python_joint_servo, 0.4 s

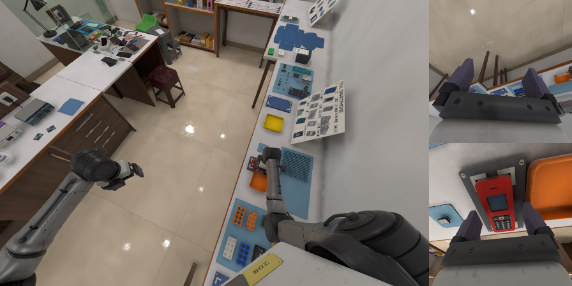R joints -2 -3 35 94 -1 -90 106, 317 -417 38, 0 0 -100, -63 77 0, 80. L joints 56 43 -65 108 67 -98 58, 488 209 328, 0 0 -100, 0 -100 0, 94. Torso joints 564. Base. Camera 215 -30 890, 39 -21 -89, -48 -88 0
right.servo_j([-0.040, -0.056, 0.610, 1.634, -0.023, -1.571, 1.845])
right.gripper.move(0.080)
left.servo_j([0.985, 0.748, -1.130, 1.884, 1.176, -1.711, 1.013])
left.gripper.move(0.094)
torso.move(0.564)
base.move(0.000, 0.000, 0.000)

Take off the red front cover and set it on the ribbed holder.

right.servo_j([-0.038, -0.055, 0.610, 1.595, -0.029, -1.526, 1.846])
right.gripper.move(0.064)
left.servo_j([0.985, 0.747, -1.130, 1.883, 1.176, -1.711, 1.013])
